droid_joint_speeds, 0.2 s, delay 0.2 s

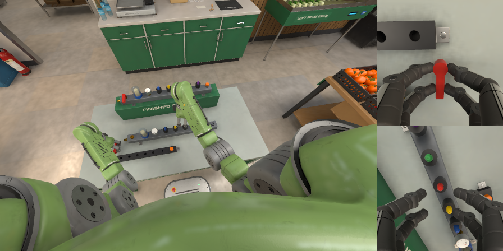R joints -20 -6 55 64 121 147 -20, 484 -50 971, 0 0 -100, -95 32 0, 40, tips 18 -28 146, 18 28 147, -18 28 147, -18 -28 147. L joints 32 1 20 81 135 127 11, 424 409 853, 0 0 -100, 4 100 0, 16, tips 18 16 146, 18 -16 146, -18 -12 145, -18 12 145. Torso joints 805. Base. Head -10 62. Camera 97 -10 1633, 46 -9 -88, -18 -98 0

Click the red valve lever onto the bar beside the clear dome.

[0.00, 0.00, 0.00, 0.00, 0.00, 0.00, 0.00, 0.68, 0.000, 0.000, 0.000, 0.000, 0.000, 0.000, 0.000, 0.000, 0.000, 0.000, 0.000, 0.000, -0.07, -0.26, 0.62, -0.08, -0.35, 0.51, -2.27, 0.99, 0.000, 0.000, 0.000, 0.000, 0.000, 0.000, 0.000, 0.000, 0.000, 0.000, 0.000, 0.000, 0.000, 0.000, 0.000, 0.00, 0.00, 0.00]
